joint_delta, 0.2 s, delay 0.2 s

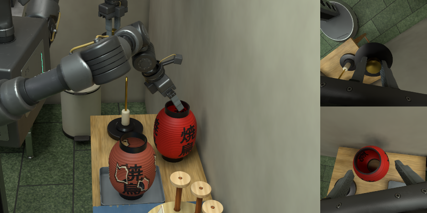R joints 120 2 -103 98 -60 -1 -24, 561 66 261, 44 29 -85, 55 -84 0, 96. L joints 1 126 23 136 -76 40 115, 305 426 307, 0 0 -100, 56 83 0, 31. Torso joints 681. Camera 605 -1321 1137, -5 84 -55, 99 10 6

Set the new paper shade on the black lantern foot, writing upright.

R479446490397520519439500 L501500500499499501499470
